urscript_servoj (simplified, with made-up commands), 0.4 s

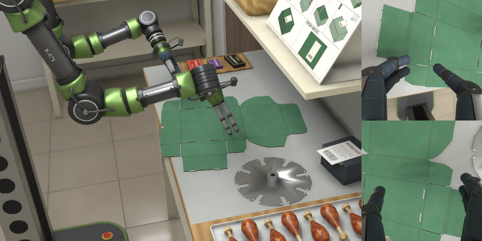R joints 5 13 88 50 -87 79, 623 -157 105, 37 14 -92, 6 -99 -13, 126, tips 0 -75 146, 12 74 147, -12 74 147. L joints 8 -1 103 59 -91 77, 523 143 102, 36 -28 -89, -11 -96 26, 39, tips 0 29 146, 12 -28 147, -12 -28 147. Torso joints 747. Base. Camera 289 -1529 996, 11 84 -54, 98 -18 -7
right: servoj([0.0815, 0.2256, 1.5419, 0.8701, -1.5101, 1.3762])
right: rq_move(0)
right: set_thumb([0.000, -0.075, 0.146])
right: set_index([0.012, 0.074, 0.147])
right: set_middle([-0.012, 0.074, 0.147])
left: servoj([0.1440, -0.0259, 1.7929, 1.0245, -1.5831, 1.3354])
left: rq_move(175)
left: set_thumb([0.000, 0.029, 0.146])
left: set_index([0.012, -0.028, 0.147])
left: set_middle([-0.012, -0.028, 0.147])
set_torso([0.747])
set_base([0.000, 0.000, 0.0000])

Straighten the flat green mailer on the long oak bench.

right: servoj([0.0842, 0.2186, 1.3799, 0.8842, -1.3951, 1.2471])
left: servoj([0.1378, -0.0318, 1.6331, 1.0194, -1.4920, 1.1958])
left: rq_move(174)
